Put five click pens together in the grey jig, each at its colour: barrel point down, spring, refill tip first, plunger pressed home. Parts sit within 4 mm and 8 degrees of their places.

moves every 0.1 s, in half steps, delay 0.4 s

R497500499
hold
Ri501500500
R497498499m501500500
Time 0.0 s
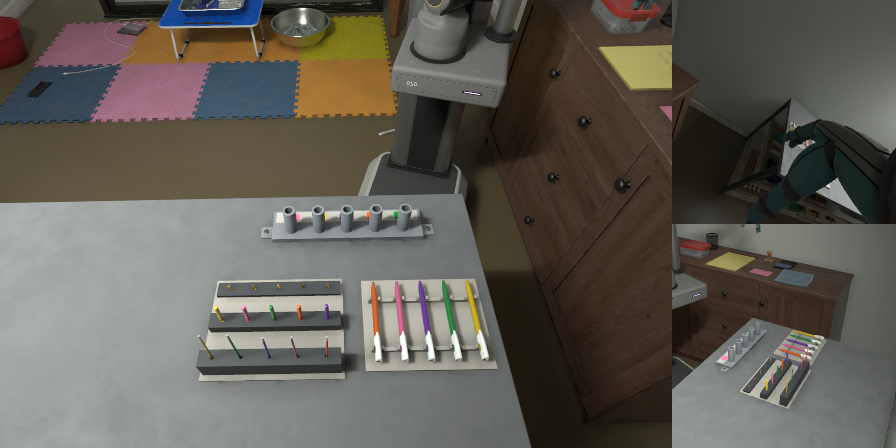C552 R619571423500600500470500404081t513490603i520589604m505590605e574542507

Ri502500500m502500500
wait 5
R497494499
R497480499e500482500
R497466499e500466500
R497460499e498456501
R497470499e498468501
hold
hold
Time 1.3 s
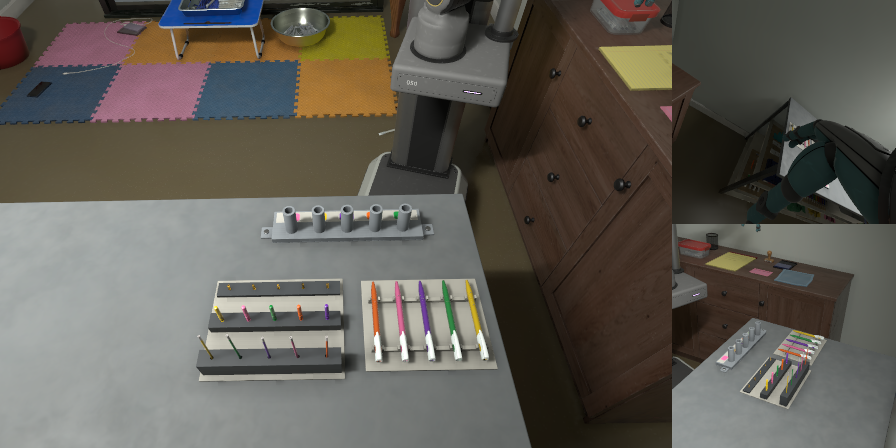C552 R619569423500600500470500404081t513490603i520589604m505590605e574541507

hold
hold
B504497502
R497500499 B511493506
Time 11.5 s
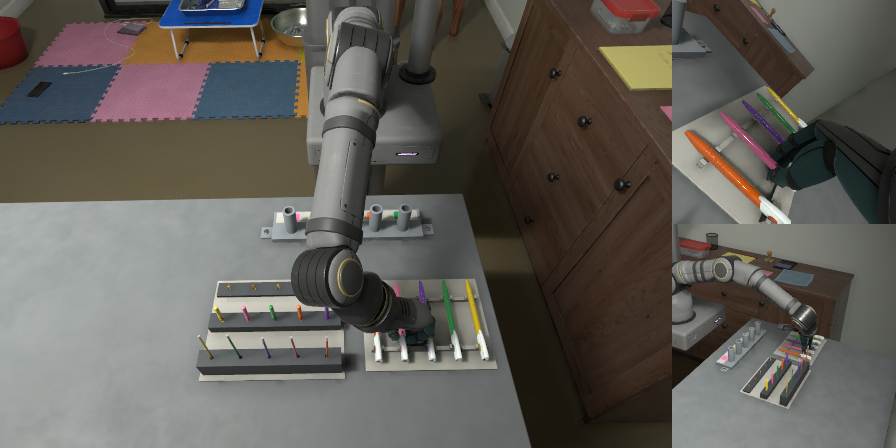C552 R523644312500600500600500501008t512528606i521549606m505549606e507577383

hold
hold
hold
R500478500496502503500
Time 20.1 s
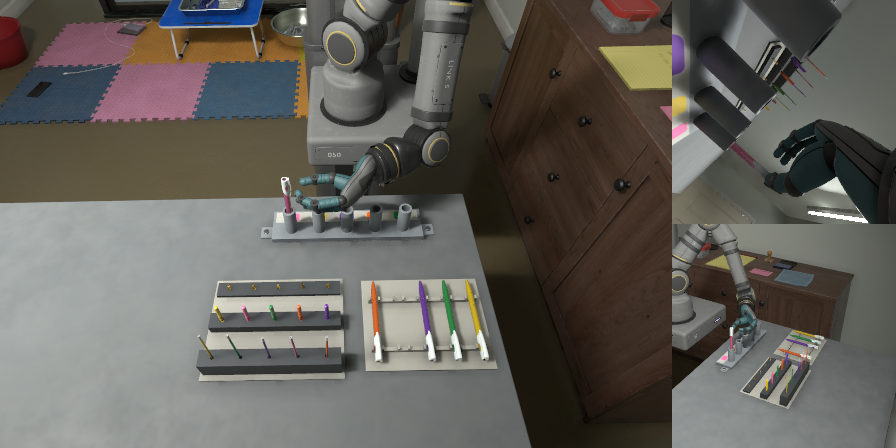C552 R487618361401507513487500401020t513523605i520555605m506556605e536545422

R520472483522472474500
R531488475523472476500
R543504465523472476500
R551514460522472474500
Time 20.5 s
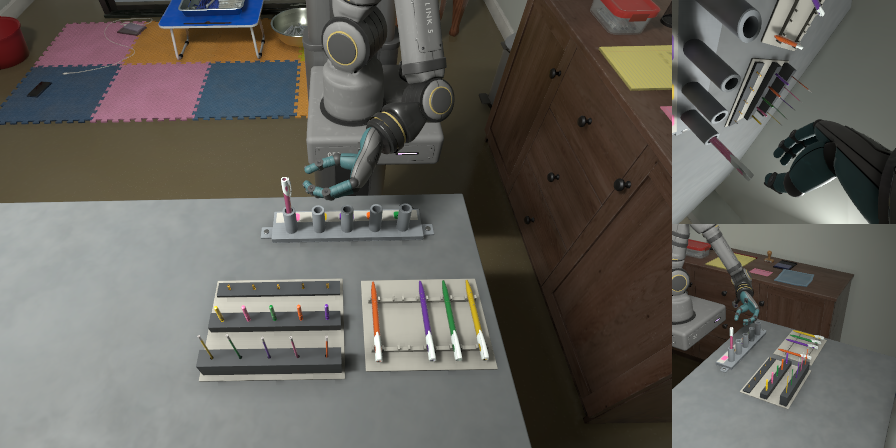C552 R490610360402521499504514401020t513523605i520555605m506556605e515535435

R554518458522472474500
R552520456522474474500
R552522456522474474500
R552524456522472472500
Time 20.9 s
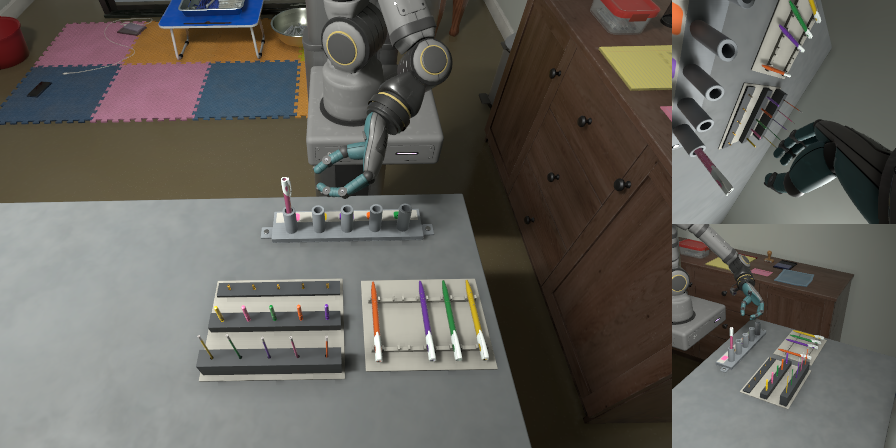C552 R495608356408537486524526406020t513523605i520555605m506556605e502535441

R554522456522472472500
R552522456522472474500
R552520456522472474500
R552520454521472475500
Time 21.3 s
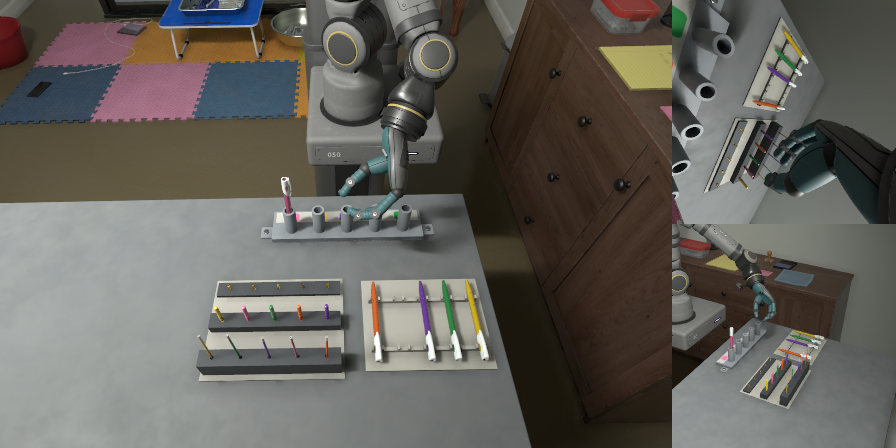C552 R505612348418553479544533416020t513523605i520555605m506556605e505534439

R552520454520472473500
R552522454522472472500
R554524454522472472500
R556524453522472472500
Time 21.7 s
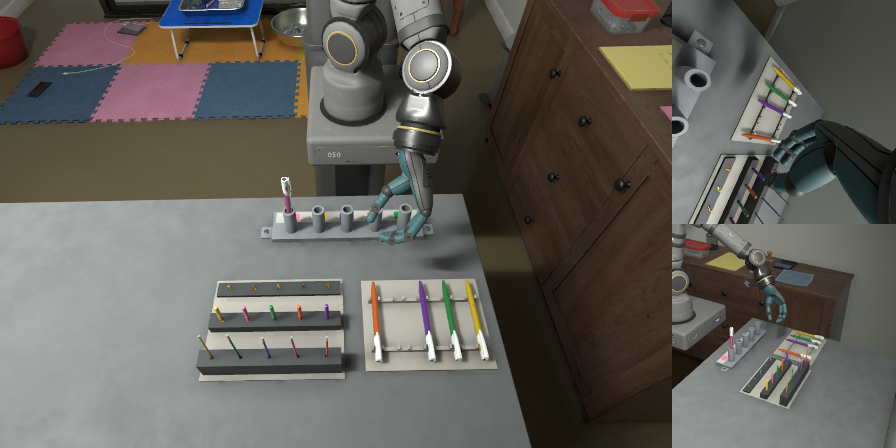C552 R516617340432569475562536431020t513523605i520555605m506556605e513535434

R556524455522470472500
R554524456522470472500
R552524456522472472500
R552524456522472472500
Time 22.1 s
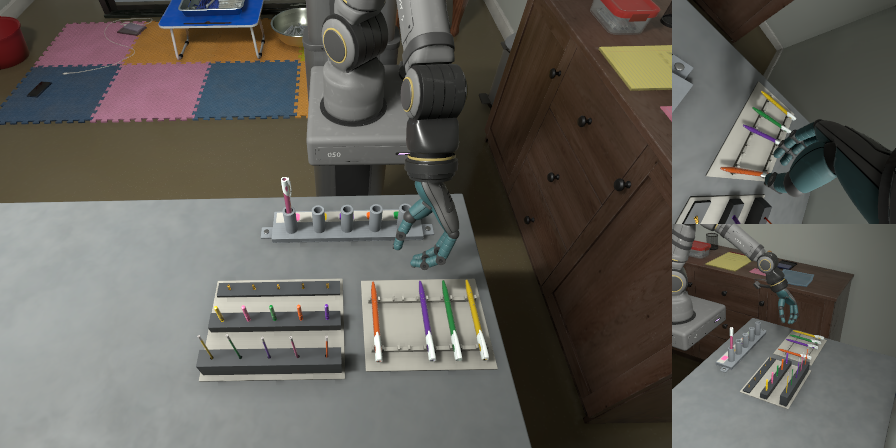C552 R526621331448582475578533447020t513523605i520555605m506556605e519538424

R550524456522472472500
R548526458522472472500
R543532461522472474500
R535536466522474474500
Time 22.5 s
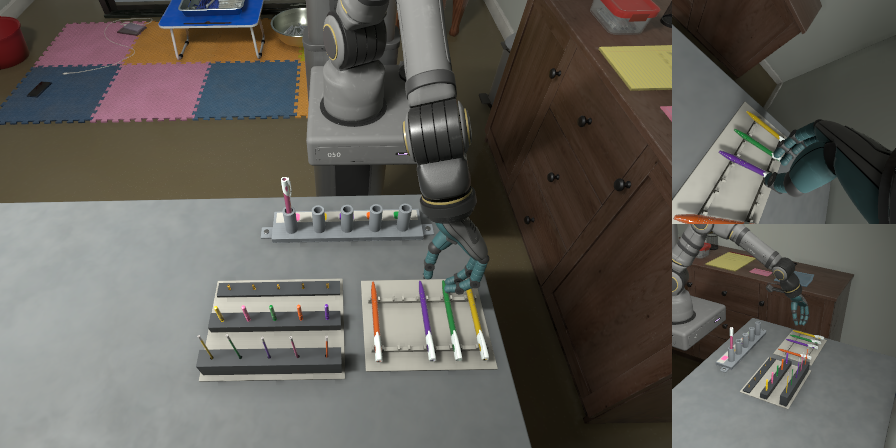C552 R536626323466592479591526466020t513523605i520555605m506556605e520545411

R528536472521476477500
R521530479517480479500
R514520486510486484500
R507510493505492491500
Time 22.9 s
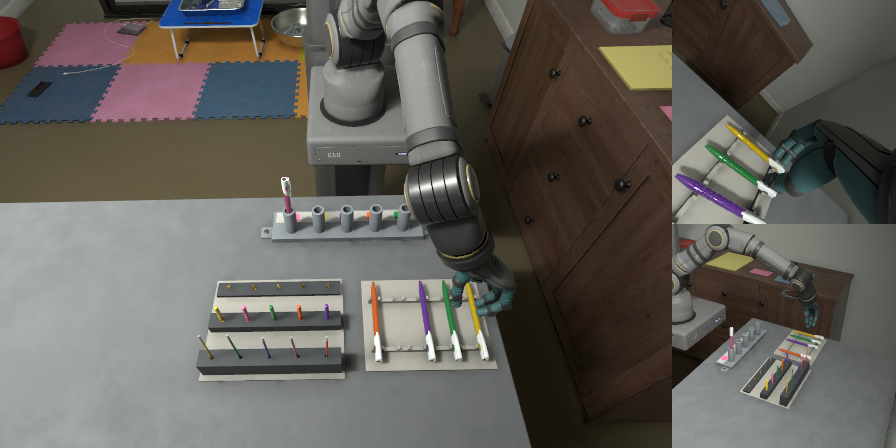C552 R546631316485598489598514486020t513523605i520555605m506556605e519557396

hold
R500500500
hold
hold
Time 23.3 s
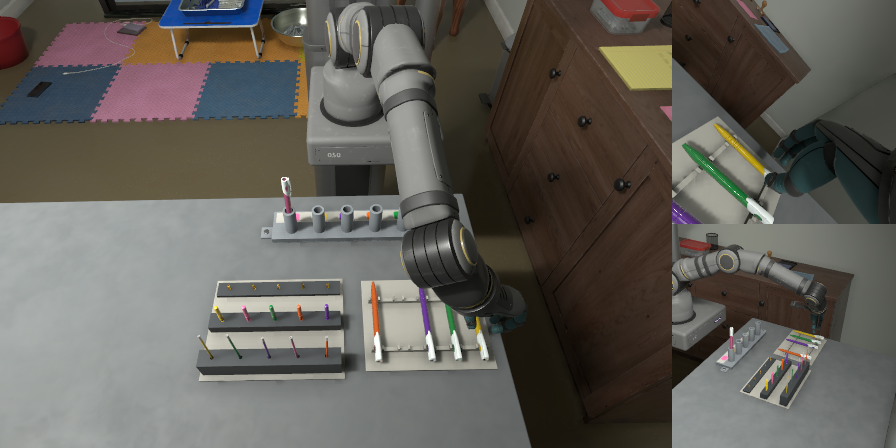C552 R551637312498600499600502500020t513523605i520555605m506556605e517573385

R498512500t500502499m500499499
R498524500t500507499i500498500m500497499
R498534500t500502500m500498500
R498532500t500502500i500499500m500499500
R498522500t500503499i500498500m500498500
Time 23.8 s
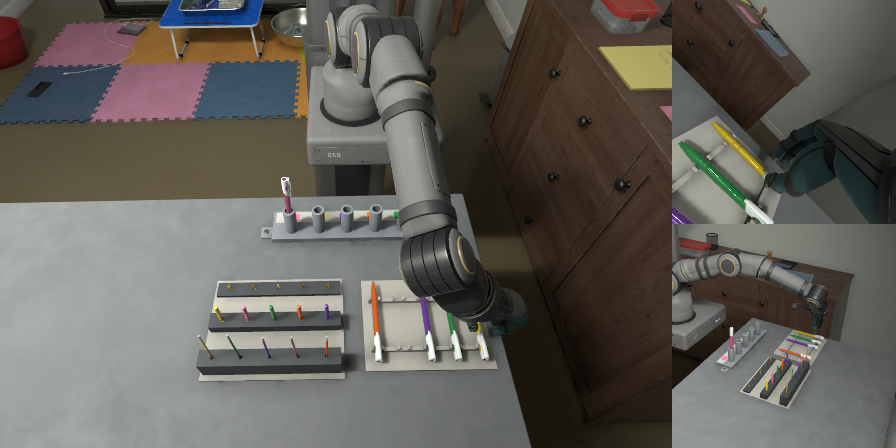C552 R552638312500600500600500501020t513523605i520555605m506556605e516575384

R498512500t500499500i500499500m500499500
hold
Rm500501500
hold
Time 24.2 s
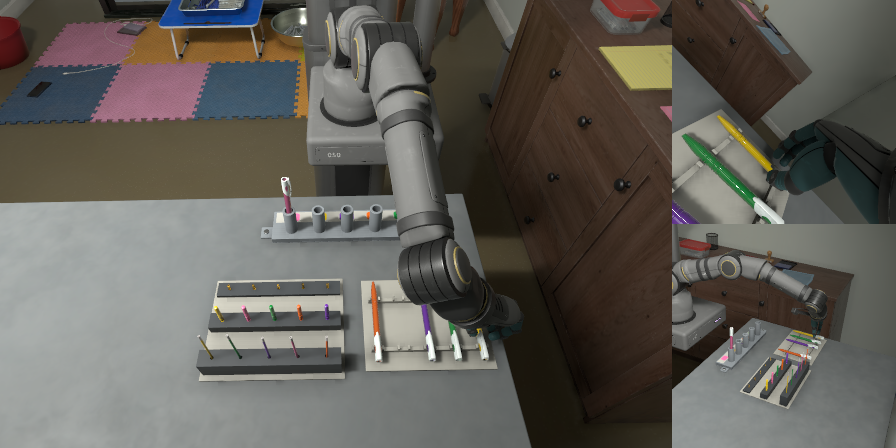C552 R551643312500600500600500501015t513526604i520554605m506554605e516577384

hold
Rt500504500i500496500m500496500
hold
Rt500505500i500496500m500496500
Rt500504500i500495500m500495500
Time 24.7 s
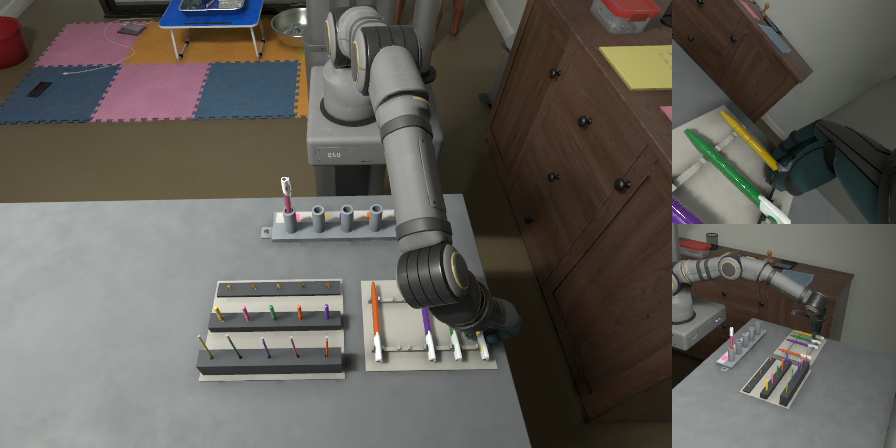C552 R551644312500600500600500501015t513526604i520553605m506553605e516577383

Rt500501500i500499500m499500500
Rt500505498i499498499m499498499
hold
Rt501507498i499497499m500497499
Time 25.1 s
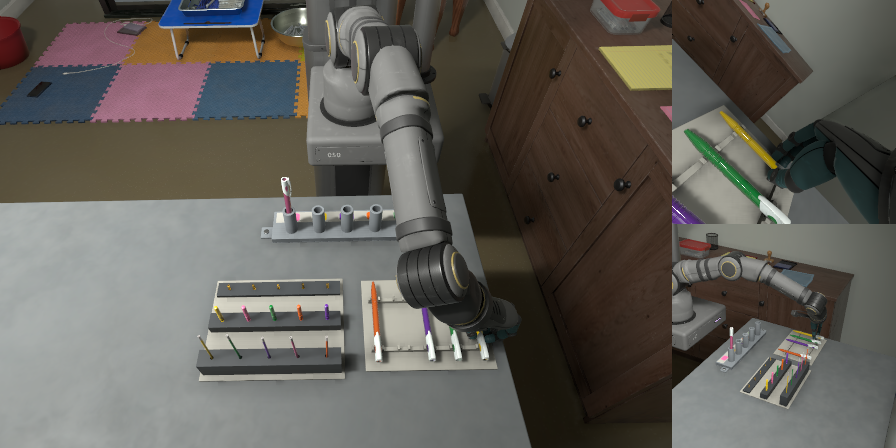C552 R551644312500600500600500501009t513529605i520550605m506550605e516577383

hold
Ri500496499
Rm500497499
hold
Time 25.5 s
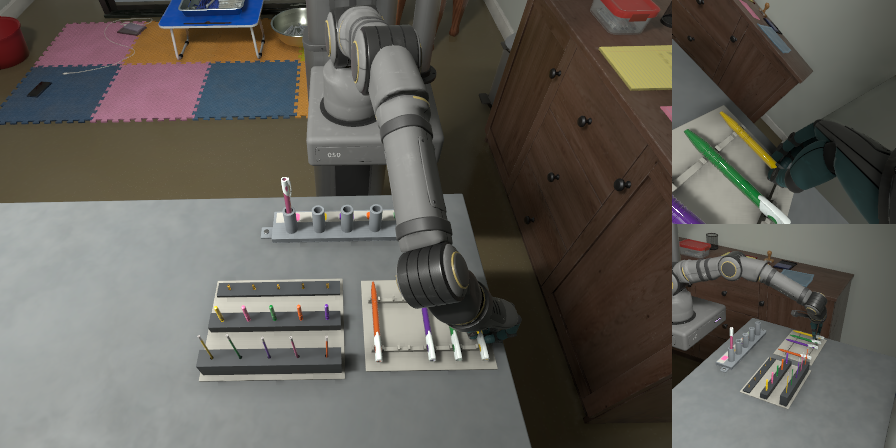C552 R551644312500600500600500501007t512529604i520549605m505549605e516577383

R498490502498502500500
R498472502496504503500e510472513
R495454507491508509500
R488446514486514514500
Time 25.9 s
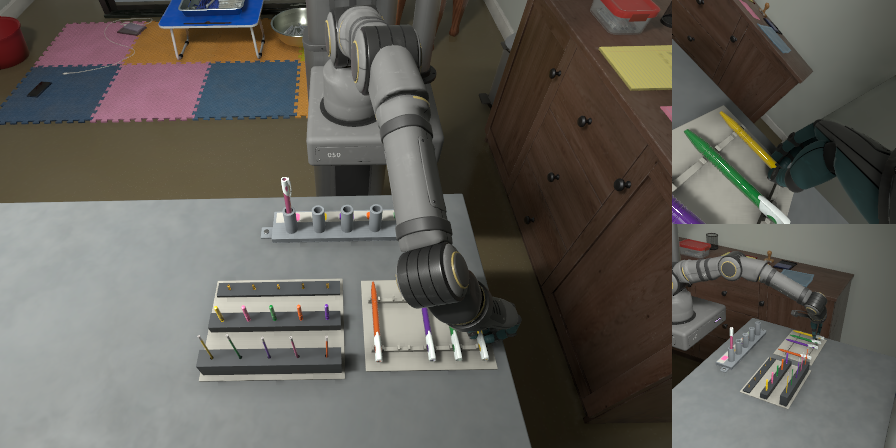C552 R551644312500600500600500501007t513530604i520549605m505549605e516577383

R475446524483520519500
R465452536479524521500
R459456540478524526500
R458460543478526526500
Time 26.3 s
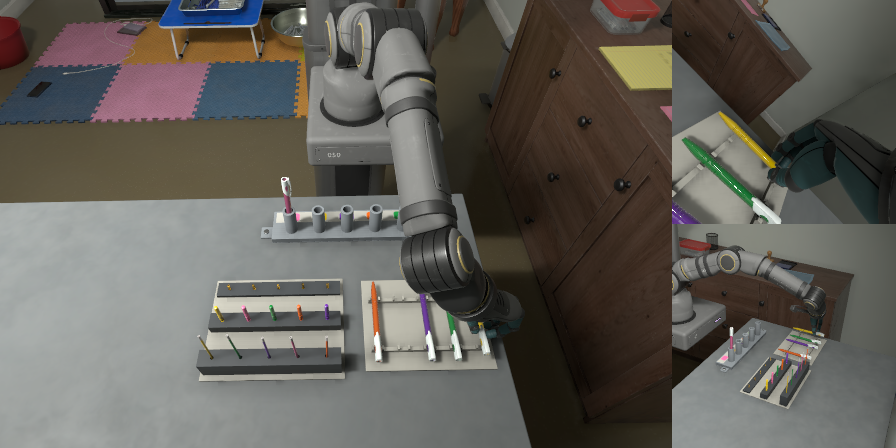C552 R551639312496600497600504498007t513529604i520548605m505549605e518573386

R458460541478526526500
R458460541478526526500
R458460541476524526500
R458462541476526526500
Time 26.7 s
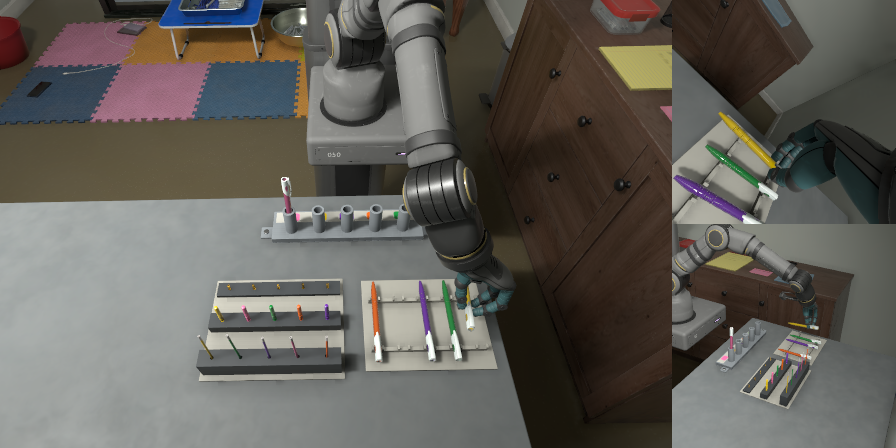C552 R544631318481597485597516482007t513529604i520548605m505549605e520555398

R458462541478526528500
R459462538478526528500
R459462538478526526500
R459462536476526526500
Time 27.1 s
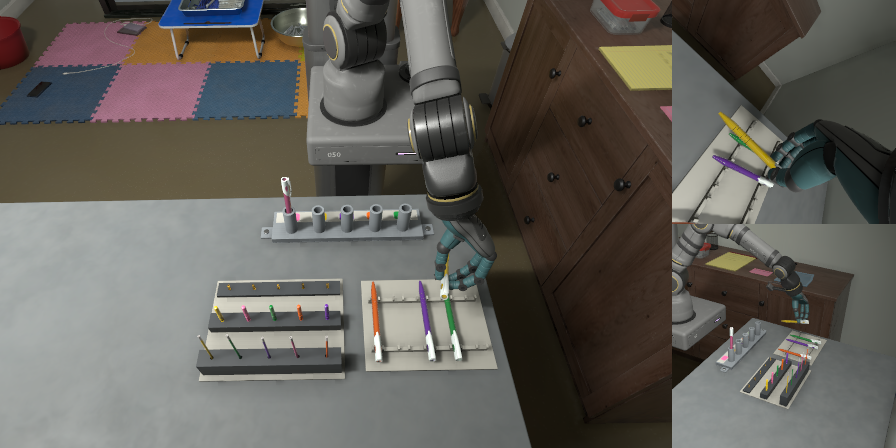C552 R536623325463590475589527464007t513529604i520548605m505549605e520544413

R459464536478526526500
R459468536478526526500
R457472537476526526500
R457476535476526528500
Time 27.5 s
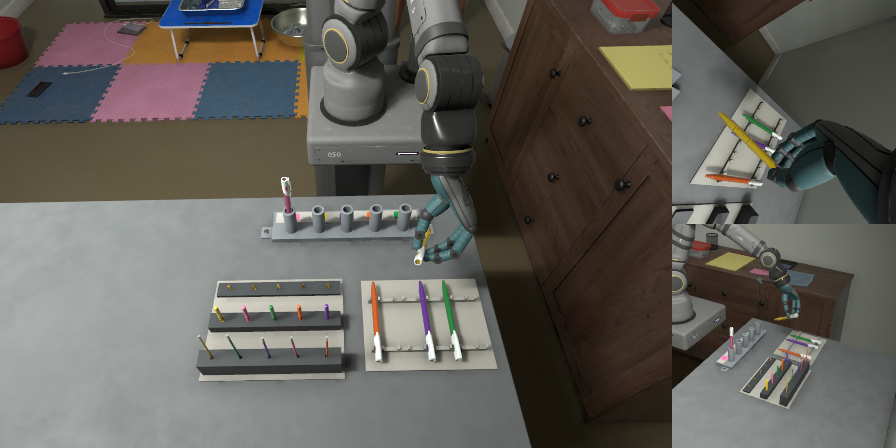C552 R528616332445578470577533445007t513529604i520548605m505549605e519538427

R456478533474526528500
R458482530474526526500
R458488530474526526500
R460492532476526526500
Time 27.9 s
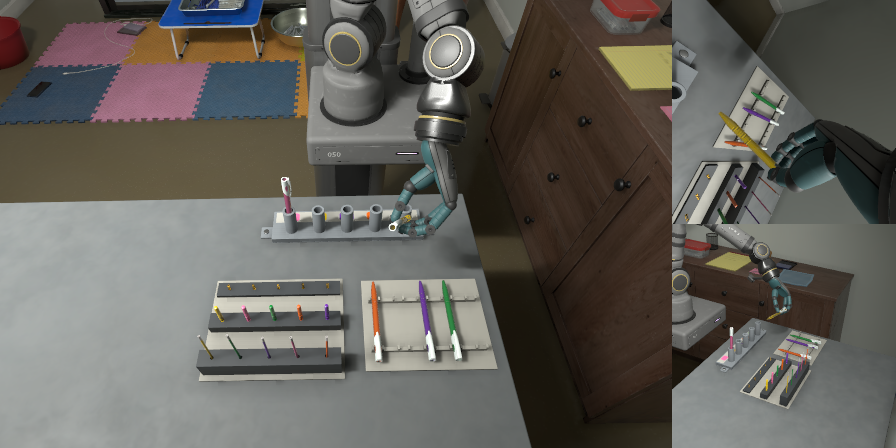C552 R520610339429564470562535430007t513529604i520548605m505549605e513535435

R460496532476526526500
R460496532476526526500
R458498532476526526500
R458498532476528526500
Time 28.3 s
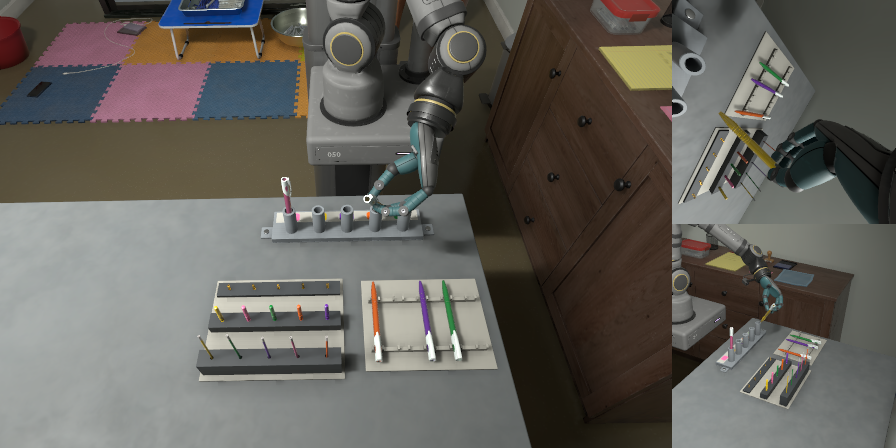C552 R512607346415547474543532416007t513529604i520548605m505549605e508534438

R456498533476528526500
R458498532476526526500t500505499m500497499
R458498532478526526500
R458502532478526526500
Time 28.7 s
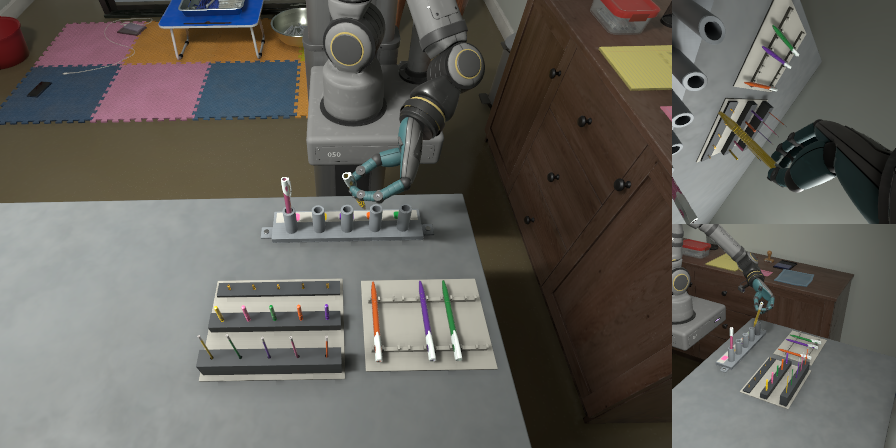C552 R505606352406529483525523406007t513529604i520548605m505549605e511535437

R462508528479524523500e570522483
R469512523483518519500e568524484
R478510515488512514500
R487506508
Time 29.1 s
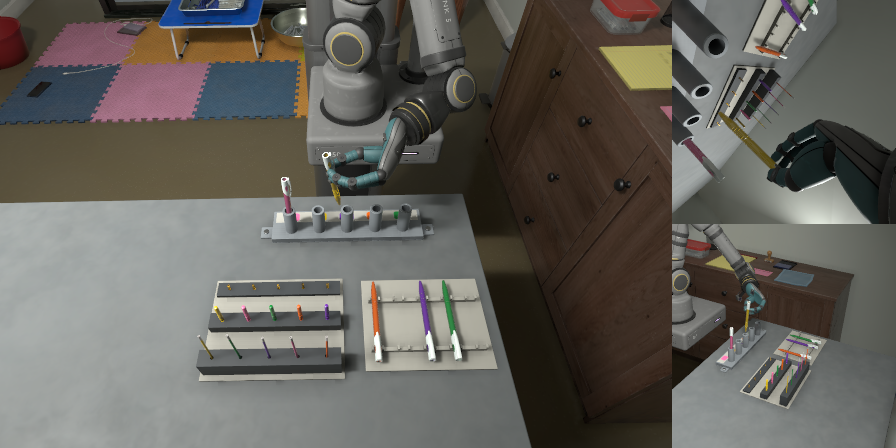C552 R497605359401511496506511401007t513529605i520548605m506548605e519536435

R492502501498504502500
hold
R498500498
hold
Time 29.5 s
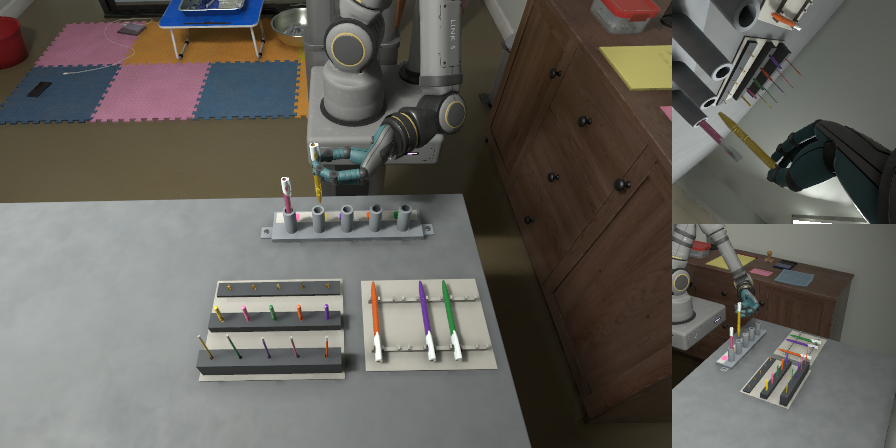C552 R492606363400500506494501400007t513529605i520548605m506548605e530540432

hold
hold
hold
R498502498
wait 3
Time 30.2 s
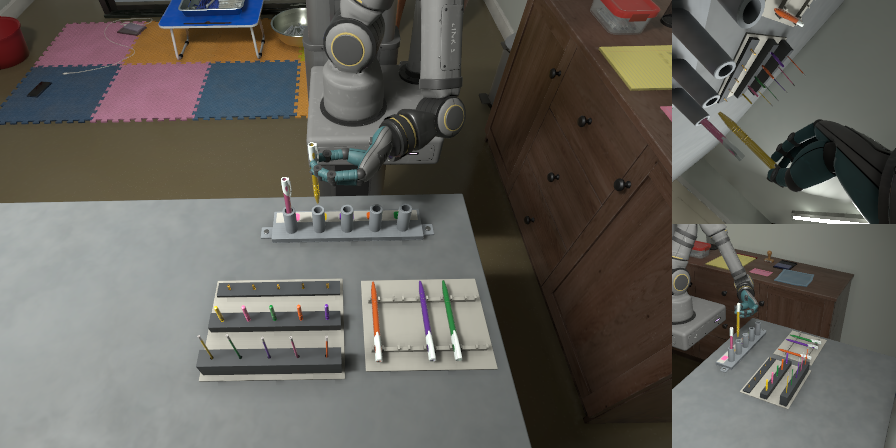C552 R492607363400500507493500400007t513529605i520548605m506548605e532540431

R498506498498500500500
R500514498
R500522498498500500500
R500526498
R498534498
